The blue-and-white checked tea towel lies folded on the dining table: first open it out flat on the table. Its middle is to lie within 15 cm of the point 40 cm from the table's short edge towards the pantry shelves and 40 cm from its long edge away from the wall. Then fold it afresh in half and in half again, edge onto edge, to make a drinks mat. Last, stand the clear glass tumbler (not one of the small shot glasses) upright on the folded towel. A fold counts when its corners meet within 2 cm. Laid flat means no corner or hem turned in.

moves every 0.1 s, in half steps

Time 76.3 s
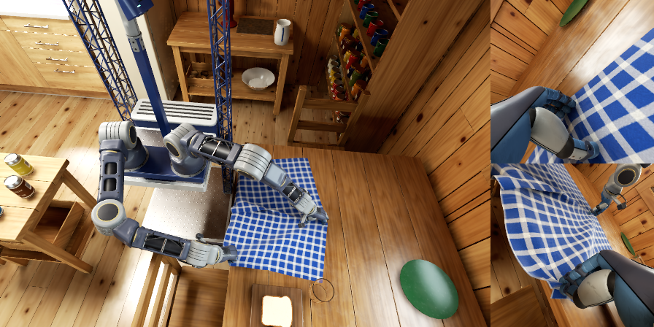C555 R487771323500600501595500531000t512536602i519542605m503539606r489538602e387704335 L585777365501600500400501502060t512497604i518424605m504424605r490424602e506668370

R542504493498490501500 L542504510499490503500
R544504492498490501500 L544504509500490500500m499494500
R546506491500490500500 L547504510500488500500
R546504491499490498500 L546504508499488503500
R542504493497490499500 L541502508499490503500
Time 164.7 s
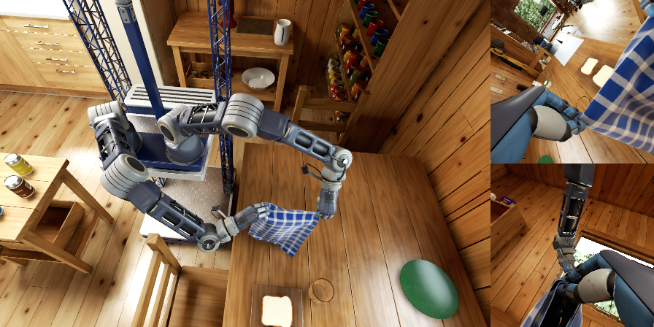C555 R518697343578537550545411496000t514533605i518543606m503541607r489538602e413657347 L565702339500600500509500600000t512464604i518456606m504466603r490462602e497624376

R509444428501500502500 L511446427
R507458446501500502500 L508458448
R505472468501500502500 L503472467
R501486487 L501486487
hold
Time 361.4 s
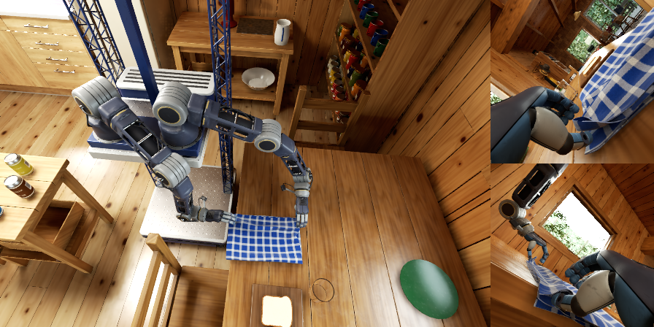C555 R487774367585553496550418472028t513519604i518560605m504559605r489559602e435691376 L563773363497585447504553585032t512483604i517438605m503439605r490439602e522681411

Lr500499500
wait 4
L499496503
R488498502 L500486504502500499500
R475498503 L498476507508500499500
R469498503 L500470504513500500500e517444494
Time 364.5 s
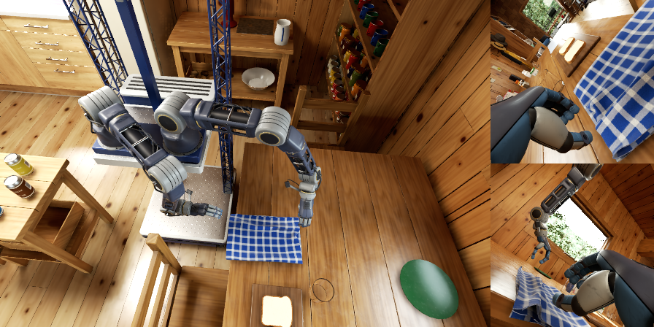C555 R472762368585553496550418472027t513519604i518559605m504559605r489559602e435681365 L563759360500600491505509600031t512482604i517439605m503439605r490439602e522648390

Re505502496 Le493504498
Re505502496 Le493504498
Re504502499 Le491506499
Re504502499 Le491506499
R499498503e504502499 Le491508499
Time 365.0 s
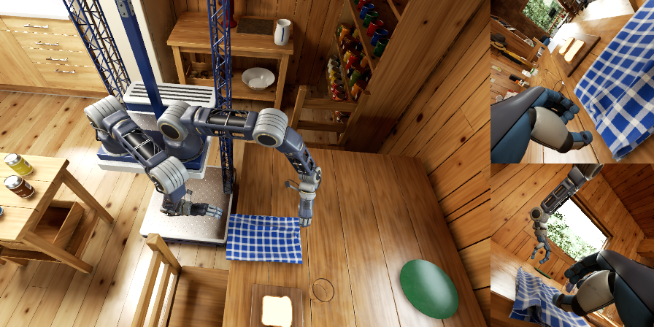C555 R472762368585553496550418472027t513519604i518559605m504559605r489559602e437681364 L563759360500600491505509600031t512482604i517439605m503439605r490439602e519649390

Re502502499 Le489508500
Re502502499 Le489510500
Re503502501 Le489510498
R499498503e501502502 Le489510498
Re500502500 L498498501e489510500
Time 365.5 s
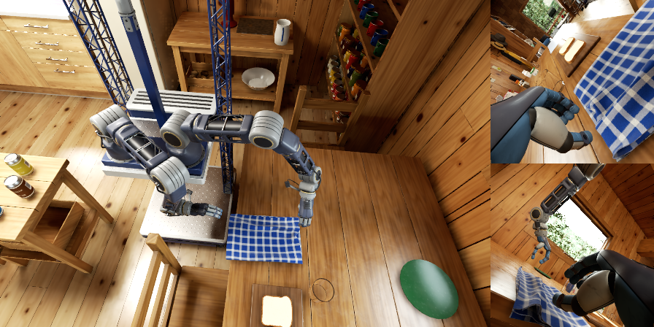C555 R472762368585553496550418472027t513519604i518559605m504559605r489559602e437681364 L563759360500600491505509600031t512482604i517439605m503439605r490439602e516651390

Re498502501 Le492508501
hold
R499500503e500502500 Le498504501
hold
hold
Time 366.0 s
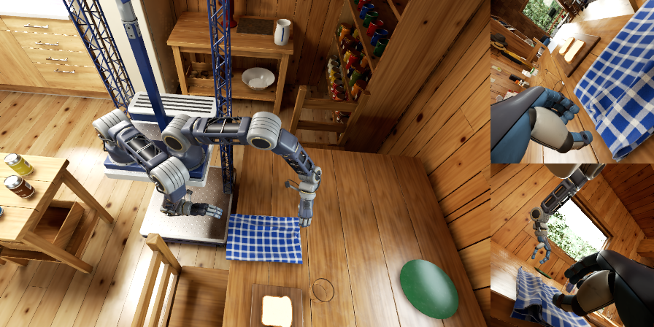C555 R472762369585553496550418472027t513519604i518559605m504559605r489559602e437682364 L562759360500600491505509600031t512482604i517439605m503439605r490439602e515653390

hold
hold
hold
Lt500504501i500495501m500499501
Lt500518501i500480499m500487500r499494500
Lt500535495i500467494m500470496r499480499
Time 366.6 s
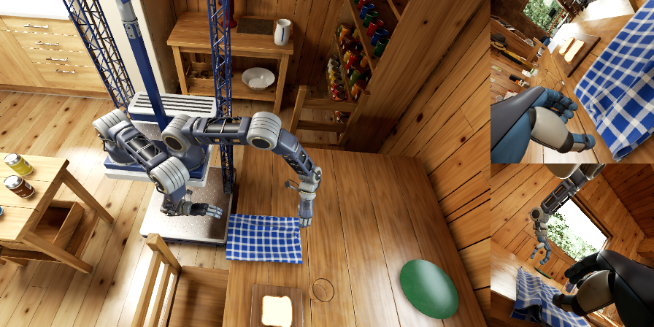C555 R472762369585553496550418472027t513519604i518559605m504559605r489559602e437682364 L563759360500600491505509600051t512492606i517426605m503432606r489435603e515653390

Lt500540487i500462487m500458488r500462492
Lt499531485i500470486m500464486r501463489
Lt499517488r501471486
Lt501507494i500493495r500485491
Lt501503497
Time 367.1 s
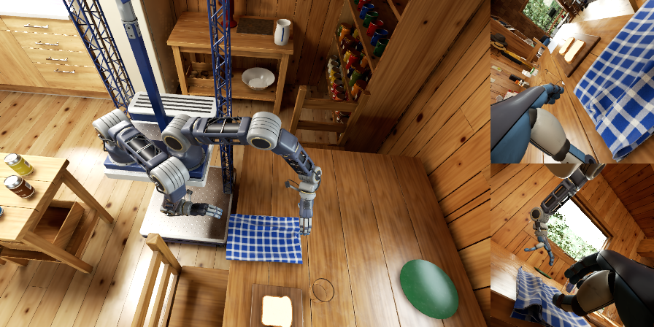C555 R472762369585553496550418472027t513519604i518559605m504559605r489559602e437682364 L563759360500600491505509600081t512530590i518390590m503390591r490391589e515653390

L498498501
L495510491502508499500r500499499
L492526478506516500500
L487540466510522498500
L486546463512524498500
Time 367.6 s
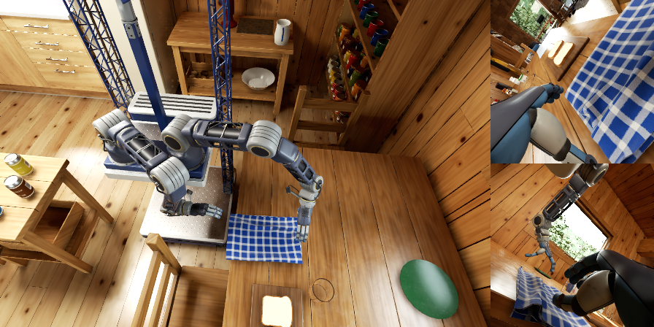C555 R472762369585553496550418472027t513519604i518559605m504559605r489559602e437682364 L561765354500600497517503598081t513531589i518390590m503390591r489389588e515657385

L489544472508518499500
L494542483504510499500
L495538493
L497532497500502500500
L499526503
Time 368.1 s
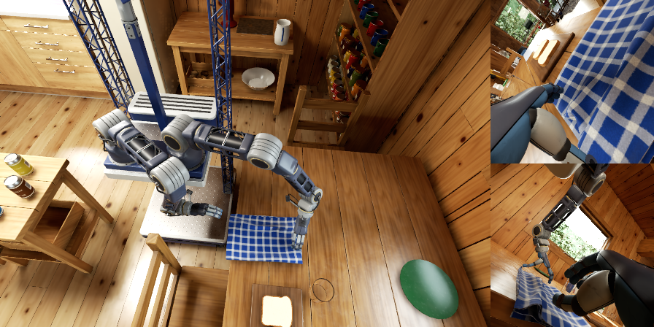C555 R472762369585553496550418472027t513519604i518559605m504559605r489559602e437682364 L559776351500600500525500597081t513531589i518390590m503390591r489389587e516667381

L499520503
L499516503
L499514503
L499510503
hold
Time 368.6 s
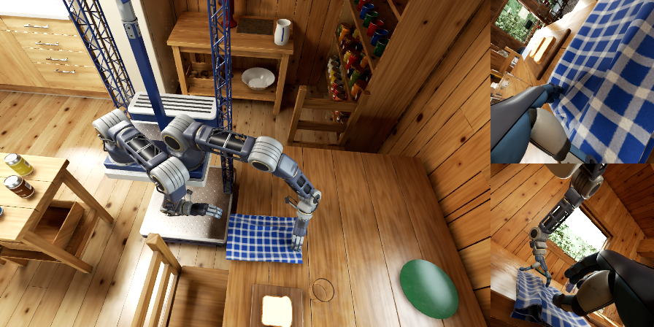C555 R472762369585553496550418472027t513519604i518559605m504559605r489559602e437682364 L560780351500600500525500597081t513531589i518390590m503389591r489389588e517672381

L509500501
L523500500
L532500501
L534500500
L534498500t499500500
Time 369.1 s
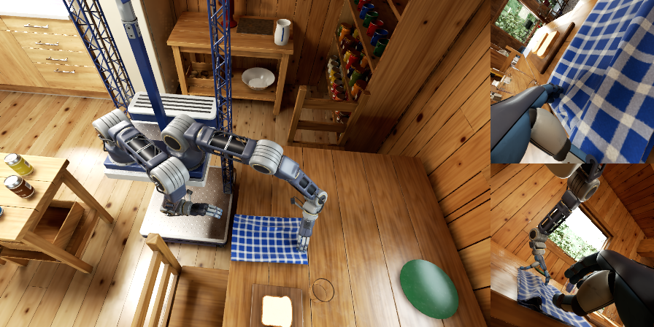C555 R472762369585553496550418472027t513519604i518559605m504559605r489559602e437682364 L567780350500600500525500597081t513531589i518390590m504389590r489389587e519676381

L534500500
L532498501
L530498501
L522498500
hold
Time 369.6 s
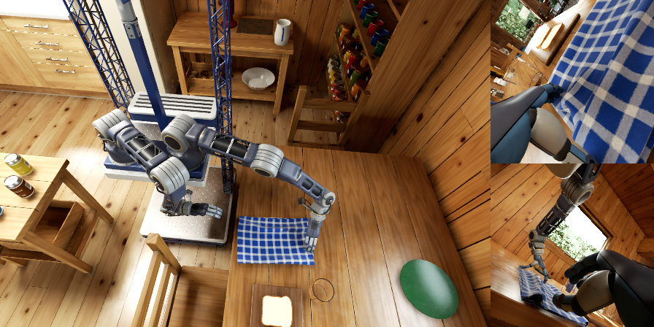C555 R472762369585553496550418472027t513519604i518559605m504559605r489559602e437682364 L574780350500600500525500597081t512531589i518390590m504389590r489389587e520684383

L501486502
R498498501 L499470503m499502501
L498454501500496500500m500501501
L496448501500492500500m500499500
L494436502500488500500m500499500e489434500
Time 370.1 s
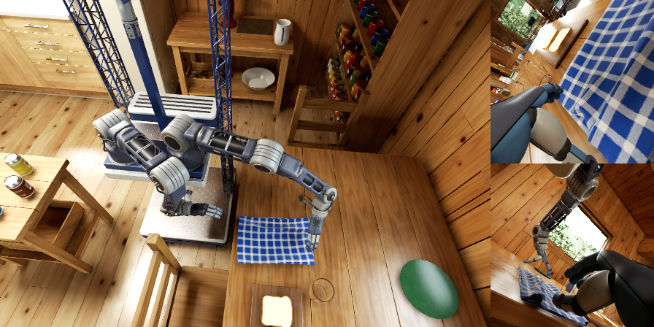C555 R472762368585553496550418472027t513519604i518559605m504559605r489559602e437682364 L574771350500600500521500598081t512531589i518390590m503389591r489389587e519676382

L494426502500484500500
L494428502500482500500
L494440502500486500500
L496464501500492500500
L498486501
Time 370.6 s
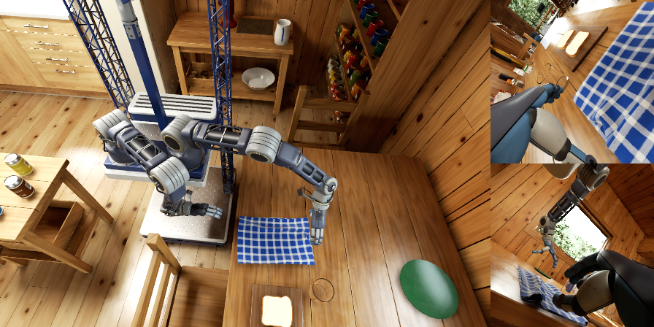C555 R472762368585553496550418472027t513519604i518559605m504559605r489559602e437682364 L573757350500600500509500600081t512531589i518390590m503389591r489389587e515660382

L498496501
hold
Lt500498501i500504503m500505503r500503503
L500490487500494500500t500491508i500511508m500511508r500511509
L500478466500486500500t500492508i500501501m500501501r500506505
L502466442499476498500t500489507i500505503m500503501r500505504
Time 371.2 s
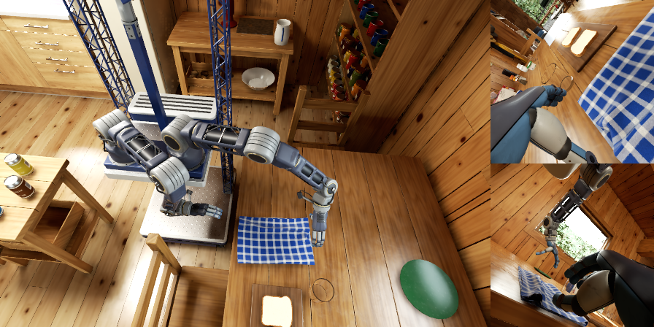C555 R472762368585553496550418472027t513519604i518559605m504559605r489559602e437682364 L573754345500600500502500600081t512524596i518395594m503395596r490396594e513659380

L501456423499470498500t500500499i500504503m500504503r500503502
L502456414500466500500t500502498i500505503m500505503
L502462409500464500500t500502499i500503502m500504503
L503472405500462500500t500499501i500501501r500501501
L502484403500462500500t500497502
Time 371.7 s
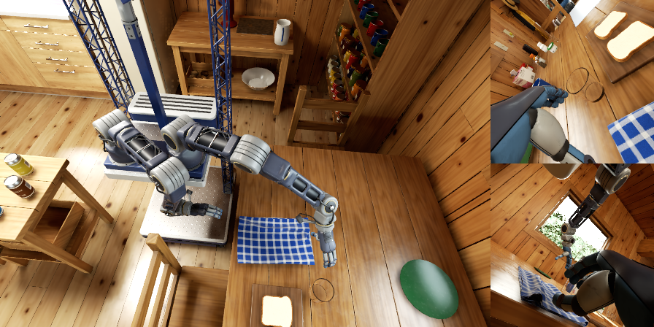C555 R472762368585553496550418472027t513519604i518559605m504559605r489559602e437682364 L574745320500600501469499595081t512522596i517400598m503400599r490399596e504655367

L499496402499460498500t501488505i500507503m500504501
L501500401499460498500t500501500i500501501m500500501
L502502403500460500500t500496502i500502501m500501501
L502502409500462500500t500504499i500497499m500498500
L500500427497468499500t500502499
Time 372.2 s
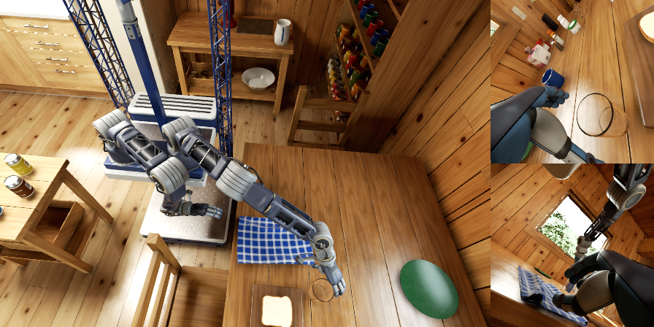C555 R472762368585553496550418472027t513519604i518559605m504559605r489559602e437682364 L574746294500600501438499578081t513519599i517402599m503401600r490400596e494667351

L498498449497478499500
R501498502 L499498475500488500500
L499498492500496500500
hold
hold
hold
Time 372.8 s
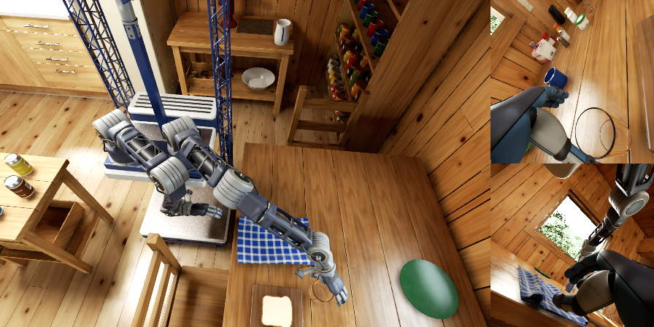C555 R472762368585553496550418472027t513519604i518559605m504559605r489559602e437681364 L574746289500600500432500573081t513520598i517401599m503400600r490400596e491674347

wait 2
L500496504
hold
L500498504
L499498503
hold
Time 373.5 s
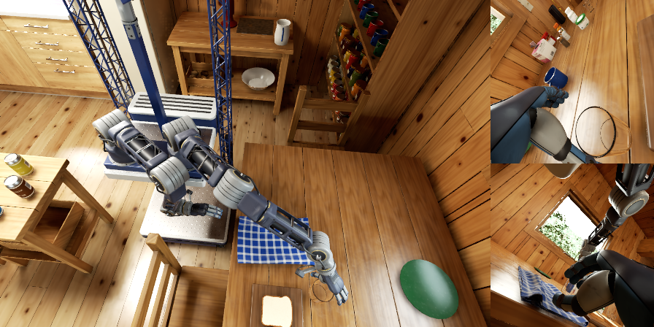C555 R472762368585553496550418472027t513519604i518559605m504559605r489559602e437681364 L574746289500600500432500573081t513520598i517401599m503400600r490400596e491673348

L499506503
L500526504
L501542504
L501546504
L499540503
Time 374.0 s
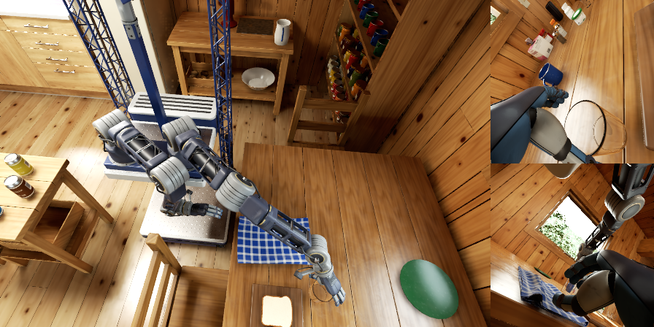C555 R472762368585553496550418472027t513519604i518559605m504559605r489559602e437681364 L575755290500600500432500573081t513520598i517401599m503400600r490400596e493679348

L499536503
L498528501
L498514501
hold
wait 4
L498498501
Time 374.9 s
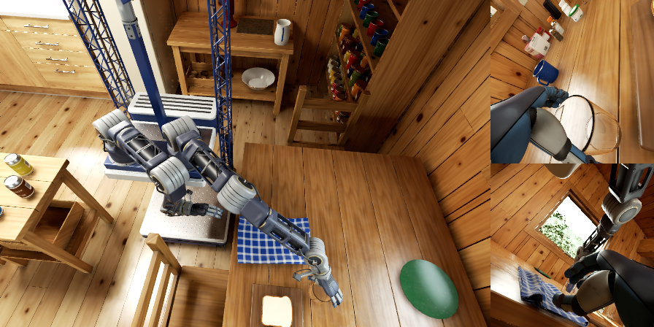C555 R472762368585553496550418472027t513519604i518559605m504559605r489559602e437681364 L575760290500600500432500573081t513520598i517401599m503400600r490400596e494683348

hold
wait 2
Lt500494504i500509506m500510506r500511506
Lt500489506i500512507m500513506r500513506
Lt500489505i500515505m500513504r500513504
Lt500486503i500514502m500513501r500512501
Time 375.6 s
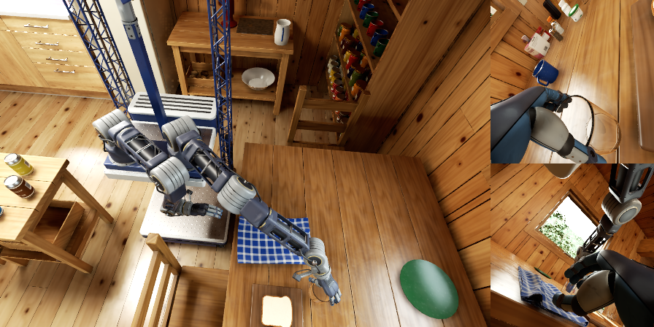C555 R472762368585553496550418472027t513519604i518559605m504559605r489559602e437681364 L575761290500600500432500573081t512512603i517412604m503412605r490412602e494683348

Lt500496501i500497499m500512500r500512500
Lt500495502i500503502m500499501r500504500
Lt500489503i500509503m500499501
Lt500479504i500516503m500501501
Li500514503m500504500
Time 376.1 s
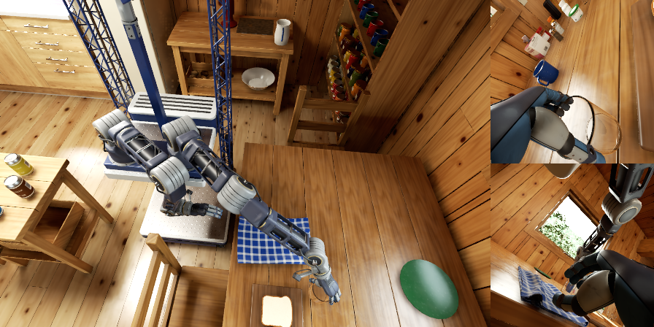C555 R472762368585553496550418472027t513519604i518559605m504559605r489559602e437681364 L575760290500600500432500573081t512509603i518414605m503417606r490420602e494683348

Li499512502m500503500
Lt502481503
Li499514503
hold
hold
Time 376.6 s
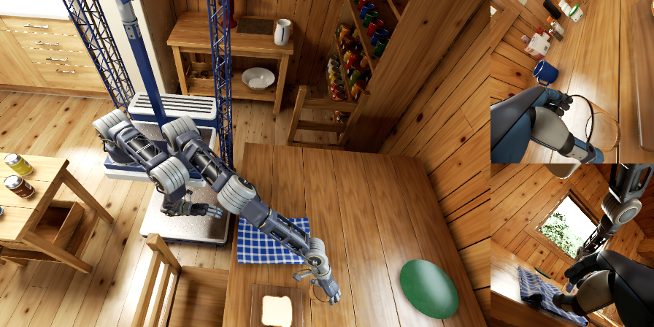C555 R472762368585553496550418472027t513519604i518559605m504559605r489559602e437681364 L575760290500600500432500573079t512505605i518412605m503416606r490419602e494683348

L497492503
L497478503e499478503
L498464501
L500454500
L500454500
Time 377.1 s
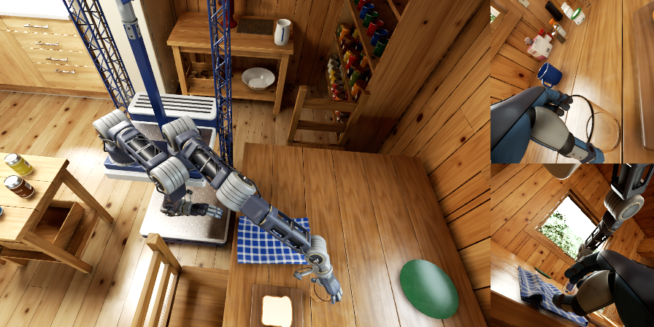C555 R472762368585553496550418472027t513519604i518559605m504559605r489559602e437681364 L574754290500600500432500573079t513506604i518413605m503416606r490419602e493679348

L500458500
L499468503
hold
L499490503t500485502i499516503m500504500
hold
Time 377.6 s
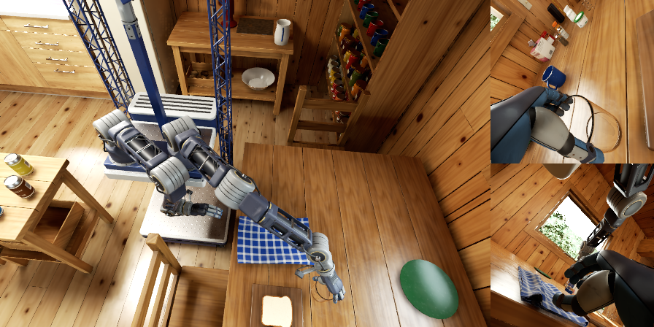C555 R472762368585553496550418472027t513519604i518559605m504559605r489559602e437681364 L574749290500600500432500573078t513506604i517414605m503417606r490419602e492675348

hold
L485496516
L472494534
L457492550
L446494561
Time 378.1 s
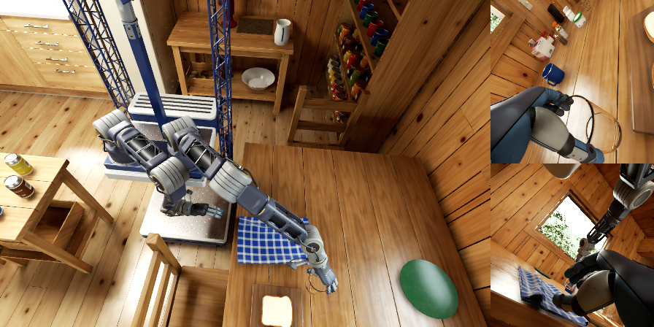C555 R472762368585553496550418472027t513519604i518559605m504559605r489559602e437681364 L568749298500600500432500573077t513506604i517415605m503417606r490419602e489665348

L439494566
L440494567500500500500e503414548
L443496569e507424553
L441496569e491440533
L440496567e468456506
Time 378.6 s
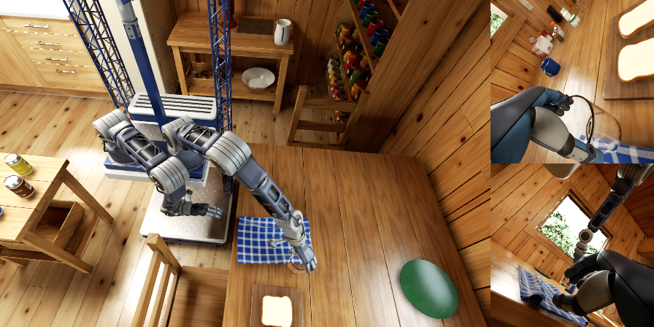C555 R472762368585553496550418472027t513519604i518559605m504559605r489559602e437681364 L552749315500600500432500573077t513506604i517415605m503417606r490419602e488643359

L439496566
L442496567
L444494568
L446498565
L448504560
